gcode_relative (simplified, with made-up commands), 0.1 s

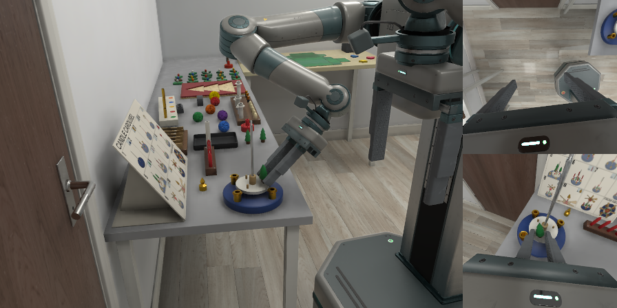R 503 47 61, 72 5 -69, 11 -99 3, 29. L 414 442 260, 0 0 -100, 0 -100 0, 128. Base. Camera 766 892 541, -18 -89 -42, -97 22 -4

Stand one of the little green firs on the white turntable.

T1 G91 G1 X1.1 Y0.6 Z3.3 A-0.7 B2.3 C-1.3 S28.7
